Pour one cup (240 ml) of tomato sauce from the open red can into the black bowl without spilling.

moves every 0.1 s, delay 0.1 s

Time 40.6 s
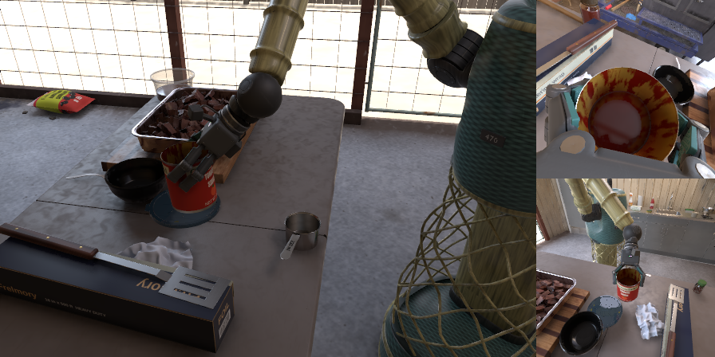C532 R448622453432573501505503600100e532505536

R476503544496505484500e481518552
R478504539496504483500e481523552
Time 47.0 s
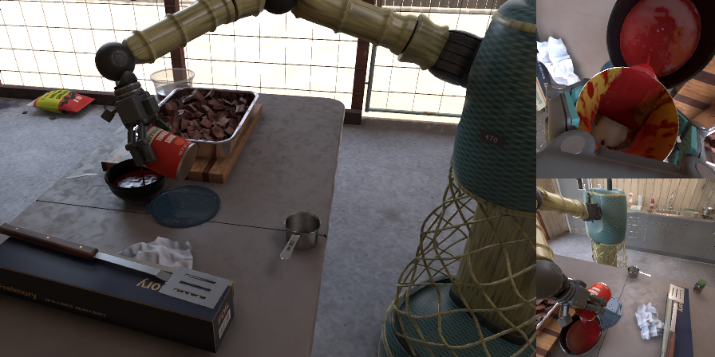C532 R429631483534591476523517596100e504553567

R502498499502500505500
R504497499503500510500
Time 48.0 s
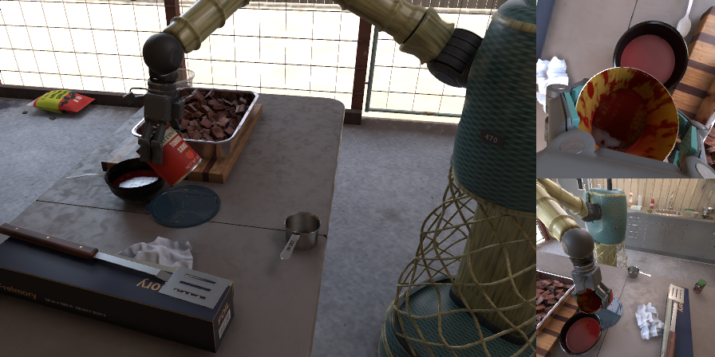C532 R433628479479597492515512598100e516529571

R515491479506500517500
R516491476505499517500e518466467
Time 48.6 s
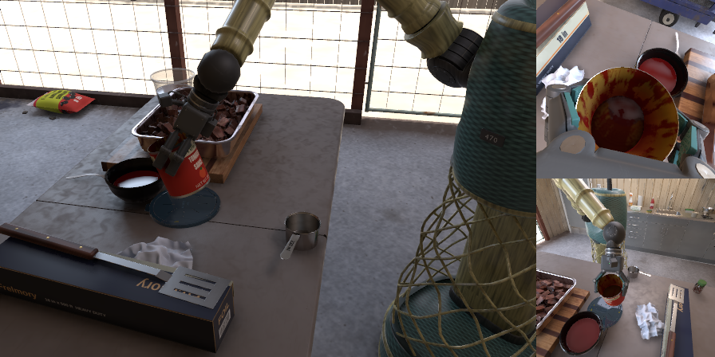C532 R444623461442582501508505600100e530507544

R527493456504495516500e523482443
R527494455503495513500e520488448
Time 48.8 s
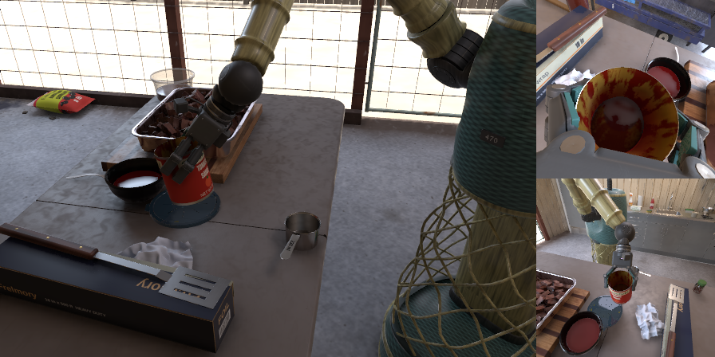C532 R450622451432573501504502600100e535502531

R527495454502495510500e518494454
R528495454501494507500e515497462
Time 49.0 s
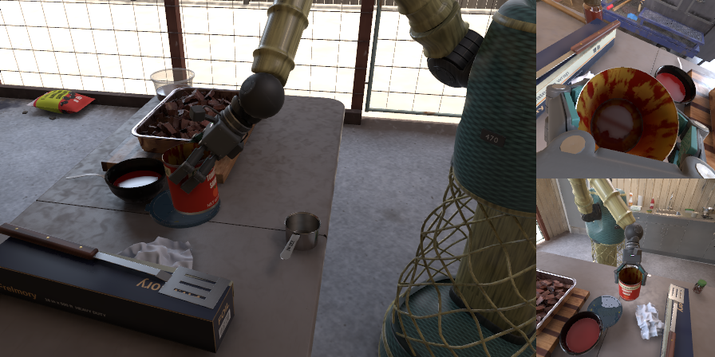C532 R455621441426568499500501600100e539501521

R529494453500494504500e513498469
R530494453500494501500e512499472
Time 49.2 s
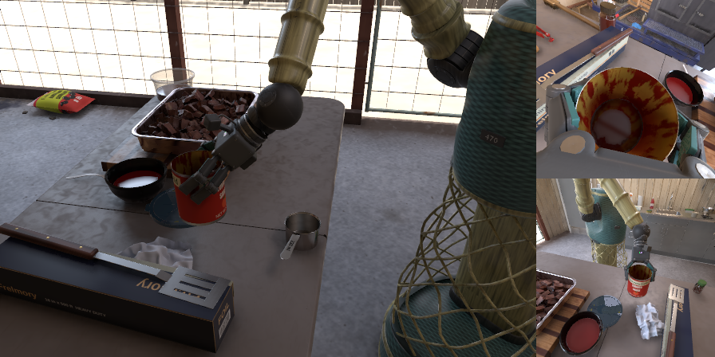C532 R460620433424565497496500600100e540501517

R530495454500494500500e512501474
R530496453500494500500e511502474
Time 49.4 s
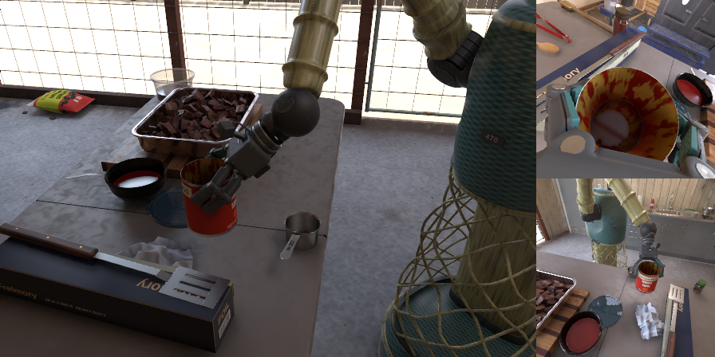C532 R468619420424565493491500600100e545501508

R529497453500494500500e511503473
R529498454499494500500e511504472
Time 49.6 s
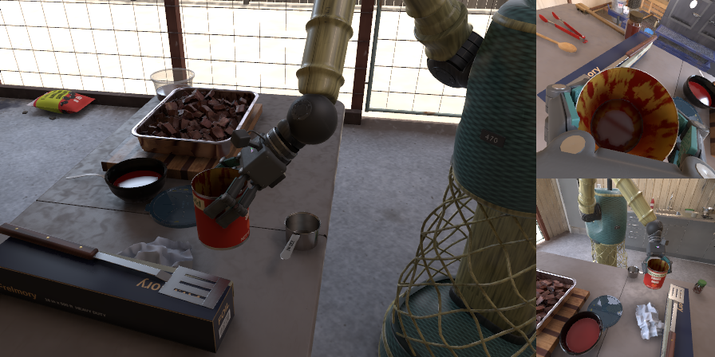C532 R475619410425565490486500599100e547501501

R529499454499495500500e511506472
R529499454500495500500e511508471
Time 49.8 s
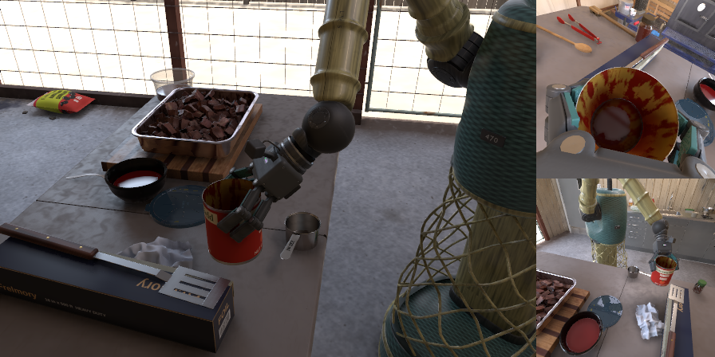C532 R481619399425565487483500598100e550502495

R528500455500496500500e512509471
R526501459499497501500e511510471
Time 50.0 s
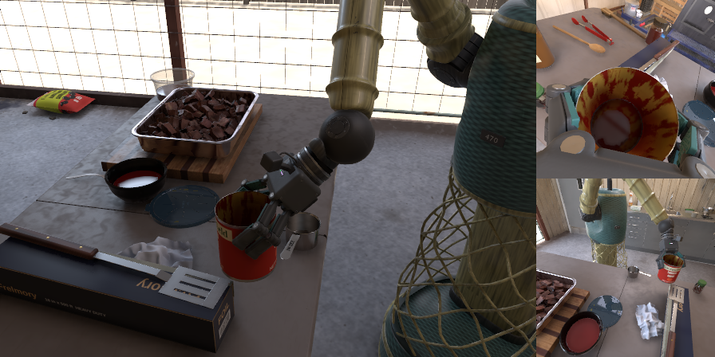C532 R487619389426565485480500598100e552504488

R524505462e510511472
R521512467500498500500e508514472
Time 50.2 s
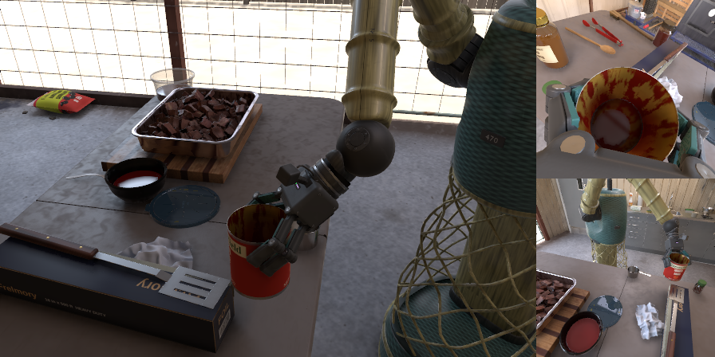C532 R493620381425564483479500598100e555507482

R517520472e505518473
R510530484e501520476
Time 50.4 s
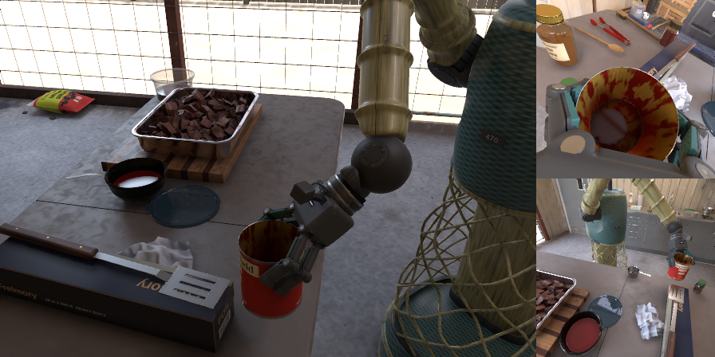C532 R497625374426565483478500597100e556511476

R504536494e497520481
R501534499e496518485
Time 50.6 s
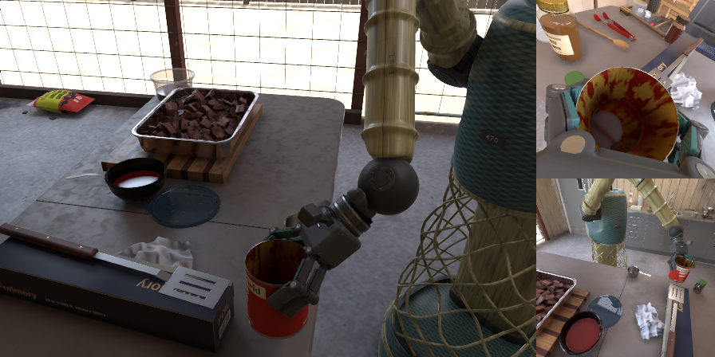C532 R498633372426564483477500597100e555515471

R501528501e496515489
R501520501e497511492
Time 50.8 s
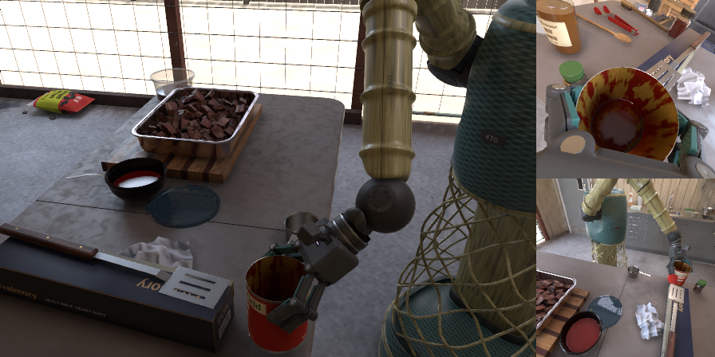C532 R498640372426565482477500597100e554519469

R501514501e498509494
R500509500e498506496
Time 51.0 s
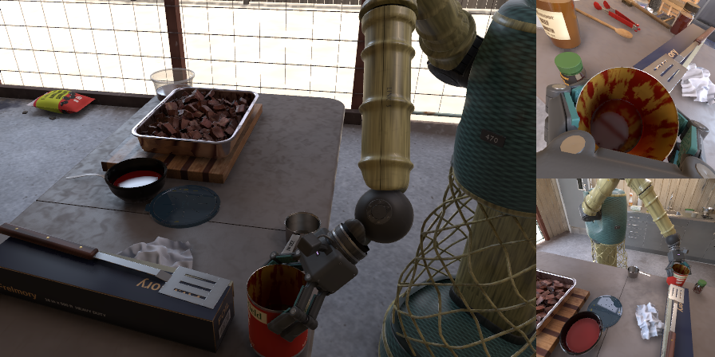C532 R498643372426564482477500597100e554521467

R500506501e498504498
hold
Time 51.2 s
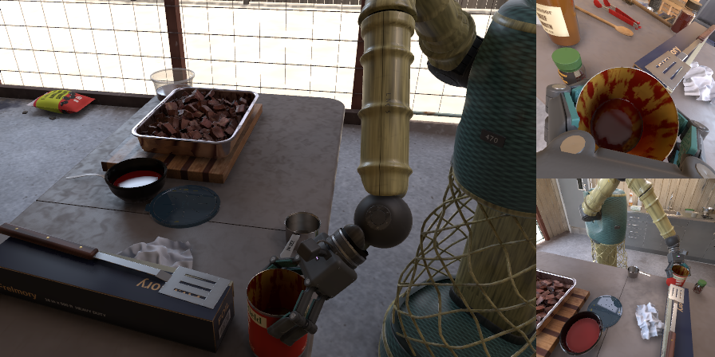C532 R498645372426565483477500597100e554522467

hold
R501499500
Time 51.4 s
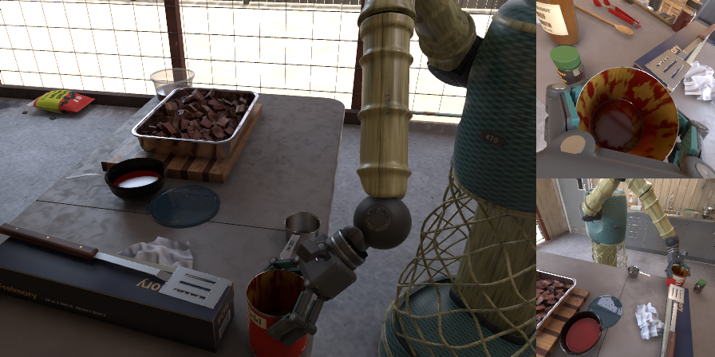C532 R498645372426565483477500597100e553522467

hold
hold
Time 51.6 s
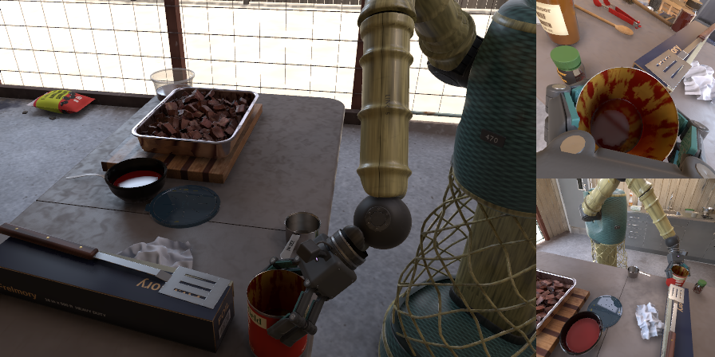C532 R498645372426565483477500597100e553522467

hold
hold
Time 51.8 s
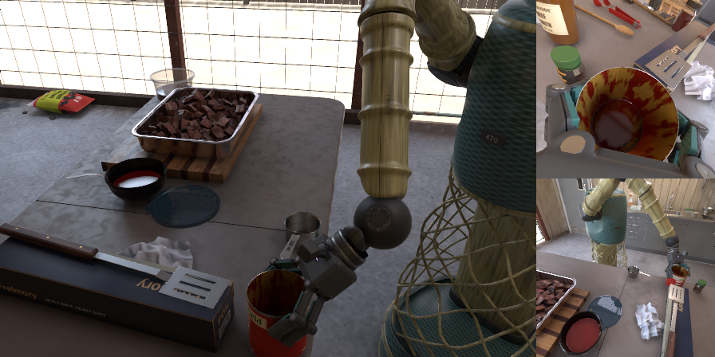C532 R498645372426565483477500597100e553522467

R500499501
hold
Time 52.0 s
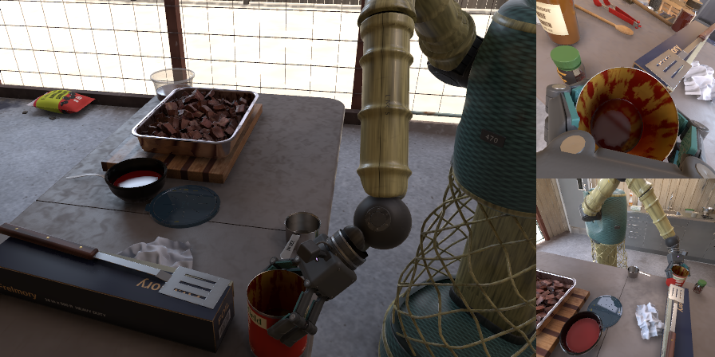C532 R498645373426565483477500597100e553522467

hold
hold
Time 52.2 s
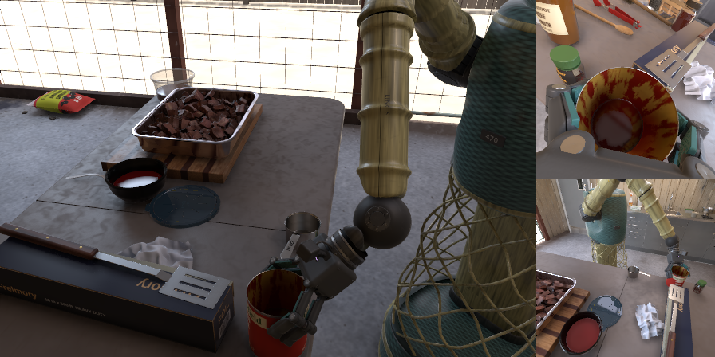C532 R498645373426565482477500597100e553522467

R500500500500500501512
hold
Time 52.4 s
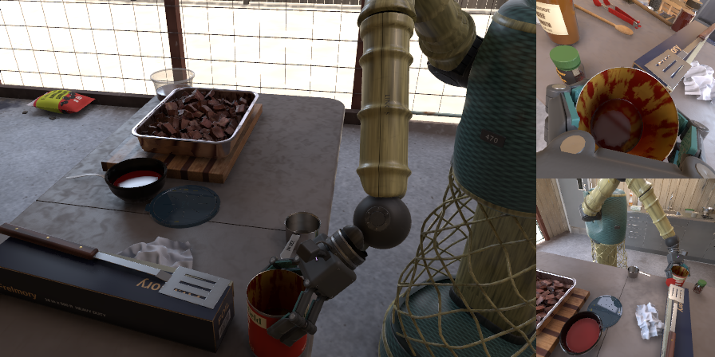C532 R498645373425564483477500597100e554522466

hold
hold
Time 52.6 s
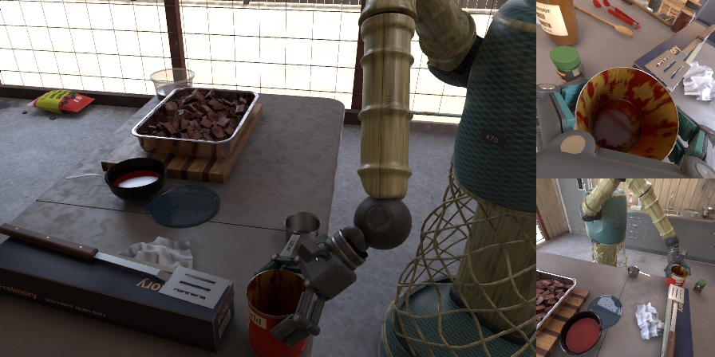C532 R498645373425564483477500597112e554522466

R503498501
R507494502
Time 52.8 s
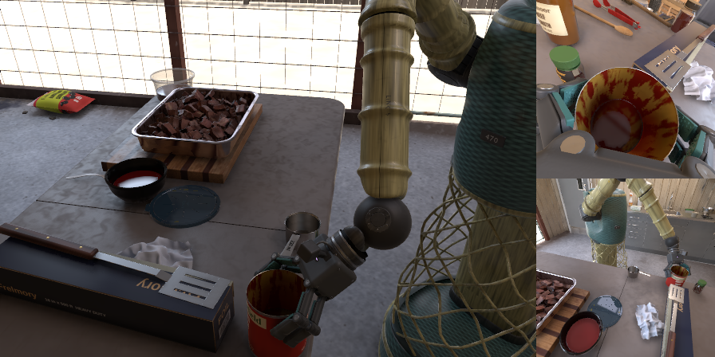C532 R498645373425564483477500597112e554522466

R514487503
R522479505e510481509
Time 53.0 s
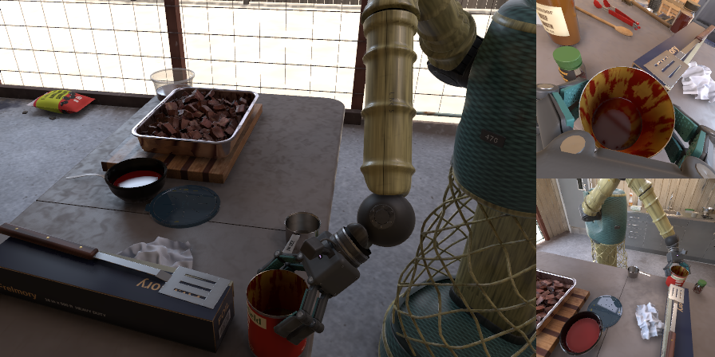C532 R500643373425564482477500597112e555521467

R528472507
R531466508
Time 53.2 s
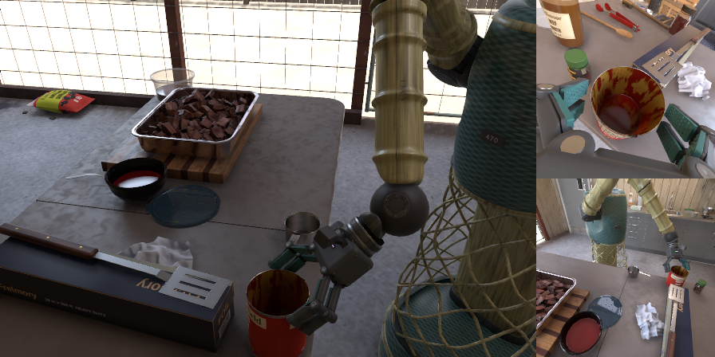C532 R507636375425564482477500597112e559514470

R530464507e517472516
R525465506
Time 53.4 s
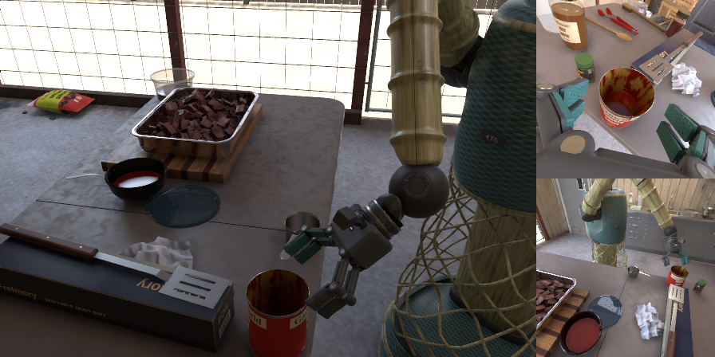C532 R514628376425564482477500597112e563507473

R517472505
R511481502
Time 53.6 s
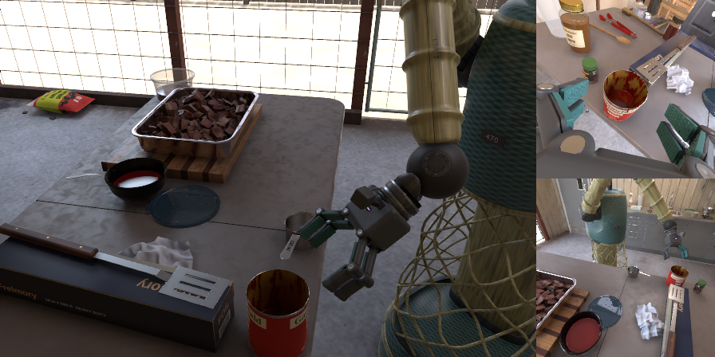C532 R518622378425564482477500597112e566503476

R505489500
hold
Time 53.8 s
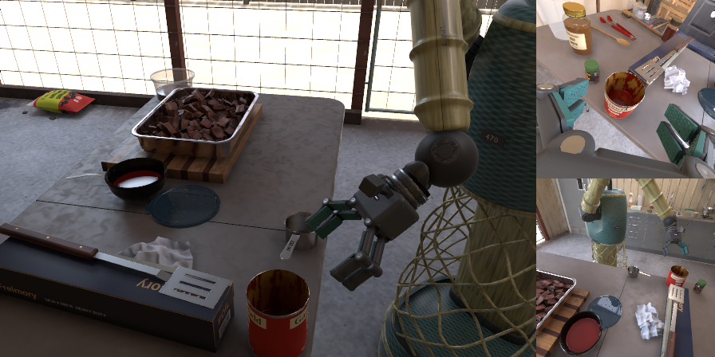C532 R519619378425564482477500597112e567501477

R500499500
hold
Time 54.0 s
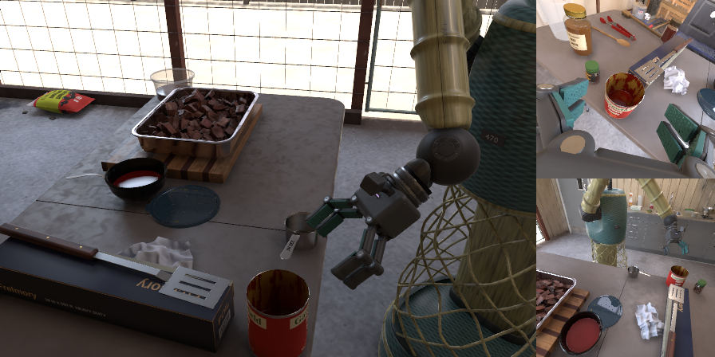C532 R519619378425564483477500597112e568501477

hold
hold
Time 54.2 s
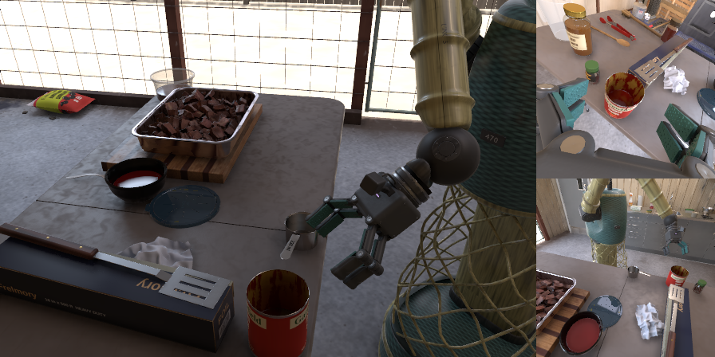C532 R519619378425564483477500597112e568501477

hold
hold
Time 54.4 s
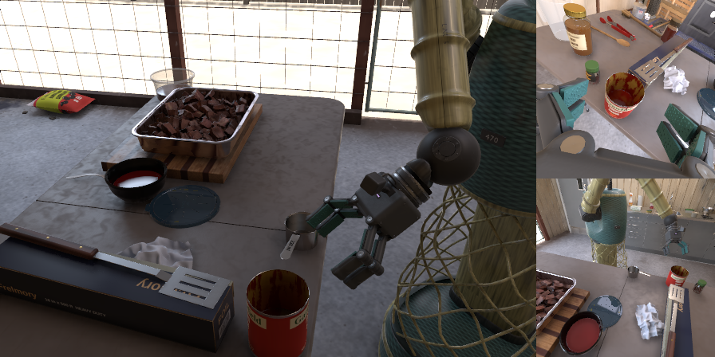C532 R519619378425564483477500597112e568501477

hold
hold
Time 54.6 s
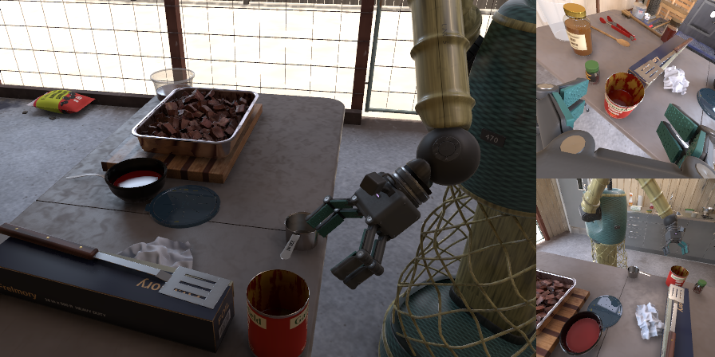C532 R519619378425564483477500597112e568501477

hold
hold
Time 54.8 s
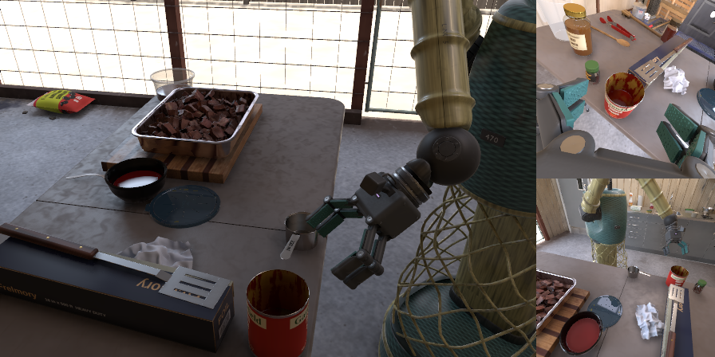C532 R519619378425564483477500597112e568501477

hold
hold
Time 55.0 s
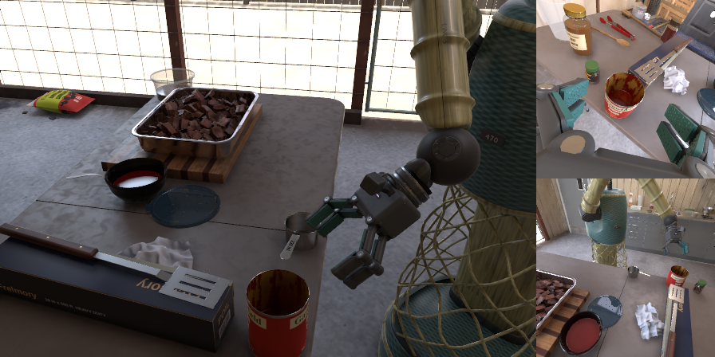C532 R519619378425564483477500597112e568501477

hold
hold
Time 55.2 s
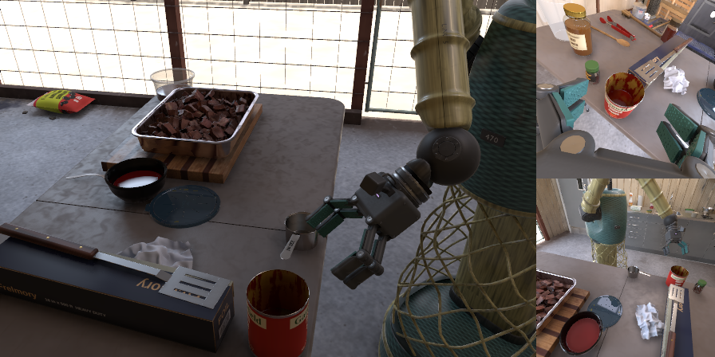C532 R519619378425564483477500597112e568501477

hold
hold
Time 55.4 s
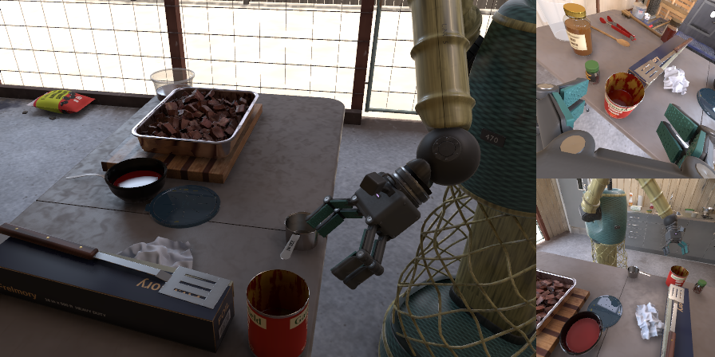C532 R519619378425564483477500597112e568501477

done
